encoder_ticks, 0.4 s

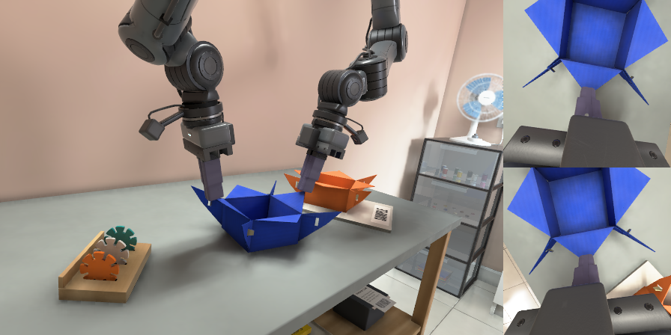R joints -19 26 -71 103 31 -56 -1, 92 -27 97, 18 17 -97, 69 -72 0, 0. L joints 15 31 -60 90 -65 -42 -17, 242 116 97, -17 -17 -97, -69 72 0, 0. Torso joints 660. Base. Camera 69 624 270, 21 -95 -23, -97 -24 11
1831,2341,1237,3217,2404,1412,2039,0,2221,2406,1366,3075,1311,1567,1852,0,660,0,0,2048

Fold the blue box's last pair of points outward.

1824,2330,1258,3161,2358,1457,2071,0,2223,2393,1351,3011,1368,1587,1788,0,660,0,0,2048
